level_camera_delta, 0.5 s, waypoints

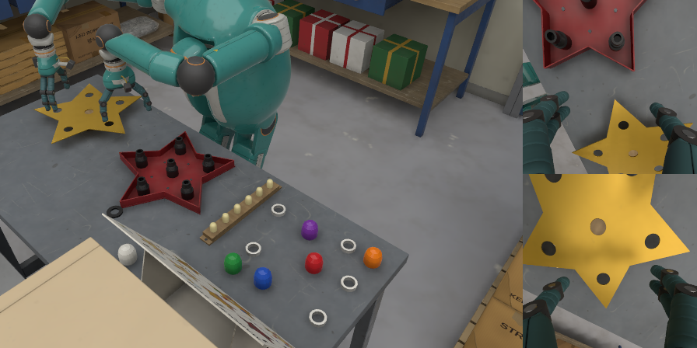R -646 840 1335, 1 100 0, -7 0 -100, 114, tips 0 -66 145, 12 65 147, -12 65 147. L -395 812 1208, 2 100 0, -87 2 -49, 114, tips 0 66 146, 12 -65 147, -12 -65 147. Base. Camera 948, 1 66 75, 100 -1 0

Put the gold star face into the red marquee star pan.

R473533515500510500501t500500500i500500500m500500500 L403560572499467501499t500500500i500500500m500500500 B500500500
